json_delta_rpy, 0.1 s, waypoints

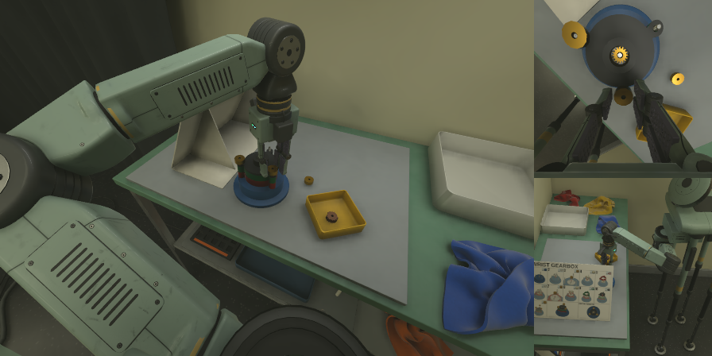R 588 128 127, 0 0 -100, 72 -69 0, 31. Base. Head 18 45. Camera 233 25 458, 67 22 -71, 31 -95 0

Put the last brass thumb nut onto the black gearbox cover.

{"arm": {"position": {"x": 0.1, "y": -0.5, "z": 0.7}, "rotation": {"roll": 0.0, "pitch": 0.0, "yaw": 36.5}, "grip": 0.17}, "base": {"forward": 0.0, "left": 0.2, "turn_left": 0.0}, "head": {"pan": -0.8, "tilt": -0.1}}
